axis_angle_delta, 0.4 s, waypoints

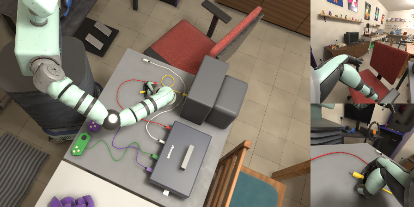R 487 -202 -3, -48 1 -88, 2 100 0, 2, tips 15 27 90, 16 48 91, 6 36 60. L 480 281 235, 36 -67 -65, -89 -45 -3, 81, tips 13 10 103, 18 -89 104, 3 -89 105. Base. Camera 398 -811 1305, 10 38 -92, 99 -13 5

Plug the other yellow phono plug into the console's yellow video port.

right position: 0.0 0.0 0.3; gripper: 0.0; thumb: 0.0 0.3 -0.1; index: 0.0 -0.3 -0.1; middle: 0.0 0.0 -0.3
left position: 0.0 0.0 0.0; rotation: -0.35 -0.87 -0.35 0.3
base: 0.0 0.0 0.0
